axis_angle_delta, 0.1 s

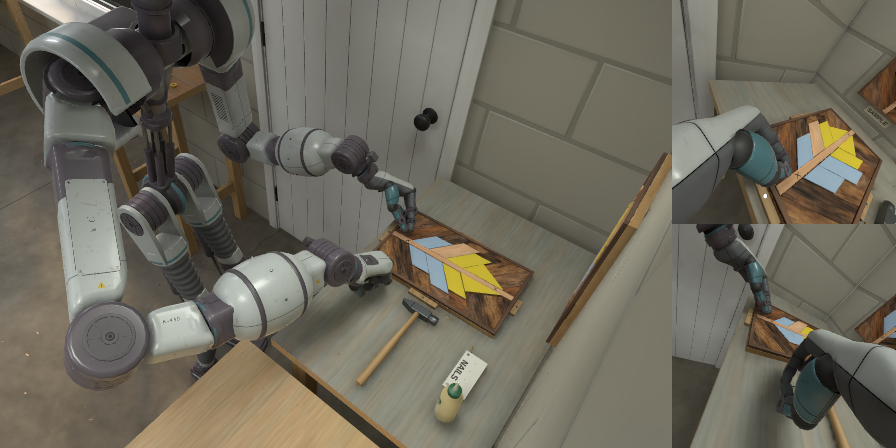R 580 -36 889, 6 8 -99, 56 82 10, 0, tips 24 49 133, 29 65 136, 8 55 82. L 588 198 901, 54 -60 -59, -59 -77 24, 0, tips 21 -50 153, 25 -67 155, 9 -54 91. Base. Camera 787 -750 1897, -27 63 -73, 90 43 3

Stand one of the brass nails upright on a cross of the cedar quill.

right position: 0.0 0.0 1.0; rotation: 0.27 0.87 0.43 0.1; gripper: 0.0; thumb: 0.0 0.2 -0.1; index: 0.0 -0.2 -0.1; middle: 0.0 0.0 0.1
left position: 0.0 0.0 0.0; thumb: 0.0 -0.1 0.0; index: 0.1 0.3 -0.1; middle: 0.0 0.0 0.1
base: 0.0 0.0 0.0
